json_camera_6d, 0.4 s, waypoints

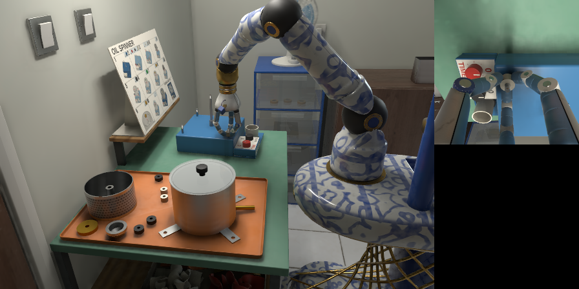R 42 -46 1222, 4 90 44, -71 -29 65, 16, tips 0 -15 146, 14 8 146, -14 9 146. Base. Camera 594, -4 -90 -44
{"arm": {"position": [0.042, -0.046, 1.222], "rotation": [-0.708, 0.336, -0.621, -0.705, -0.289, 0.647], "gripper": 0.016, "thumb": [0.000, -0.015, 0.146], "index": [0.014, 0.008, 0.146], "middle": [-0.014, 0.009, 0.146]}, "base": [0.000, 0.000, 0.000]}

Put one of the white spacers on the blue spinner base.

{"arm": {"position": [0.042, -0.040, 1.225], "rotation": [-0.707, 0.336, -0.622, -0.706, -0.291, 0.646], "gripper": 0.022, "thumb": [0.000, -0.018, 0.146], "index": [0.017, 0.010, 0.146], "middle": [-0.017, 0.010, 0.146]}, "base": [0.000, 0.000, 0.000]}
